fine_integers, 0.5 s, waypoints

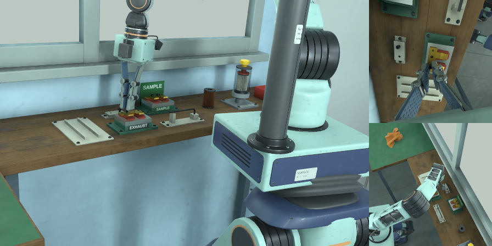R 422 265 71, -5 10 -99, -80 -60 -2, 9. Camera -705 610 454, 85 -40 -35, -39 -92 8
42208,26513,7150,-27506,13718,1353,870

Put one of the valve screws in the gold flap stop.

42218,26513,6475,-25865,16320,1186,47
